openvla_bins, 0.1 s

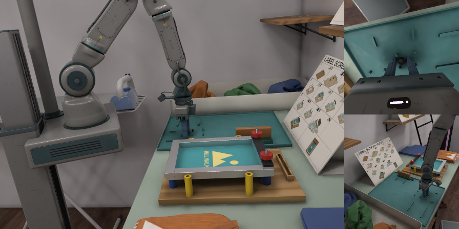R 56 71 1157, 10 94 32, 23 -34 91, 30. Base. Camera 1256, -10 -94 -32

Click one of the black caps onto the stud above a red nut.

128 128 128 128 128 128 0 128 128 128
